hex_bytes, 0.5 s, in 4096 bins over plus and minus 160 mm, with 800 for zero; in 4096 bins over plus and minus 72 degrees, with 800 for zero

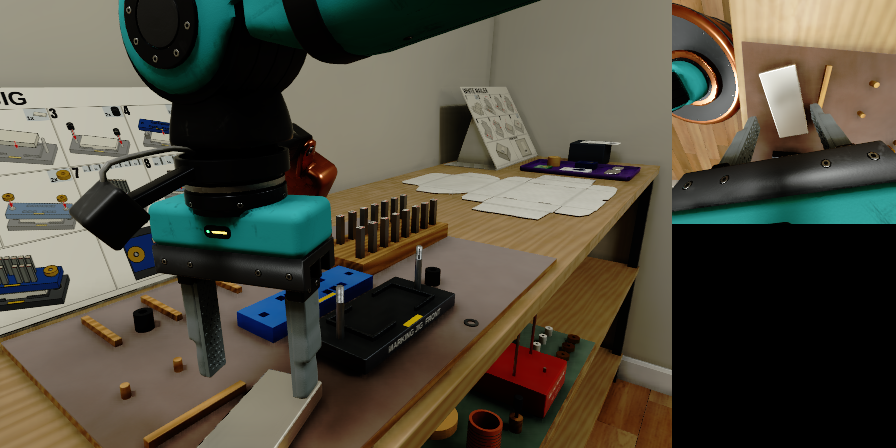R -59 187 286, 4 100 0, -92 3 38, 66. Camera 258, 0 28 96, 100 1 0

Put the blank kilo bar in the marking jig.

7F580B9B07E48117FC662
